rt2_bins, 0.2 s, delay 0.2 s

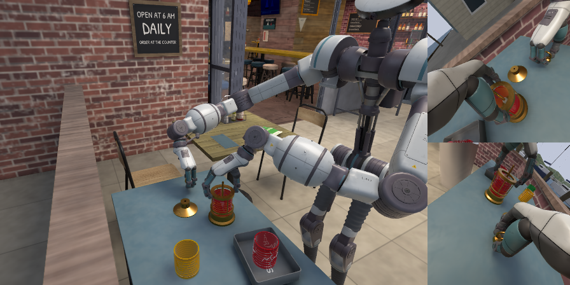R 701 -352 43, 1 1 -100, 21 98 2, 18, tips 21 38 153, 33 75 155, 9 77 154. L 673 -113 131, 0 -2 -100, -96 28 0, 88, tips 22 -4 153, 34 -113 155, 9 -112 154. Camera 1137 555 694, -49 -77 -41, -85 53 2

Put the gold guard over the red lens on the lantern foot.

0 128 128 128 128 128 128 249 128 128 128 128 128 128 128 128 128 128 128 126 128 128 128 99 128 128 128 128 128 128 128 128 128
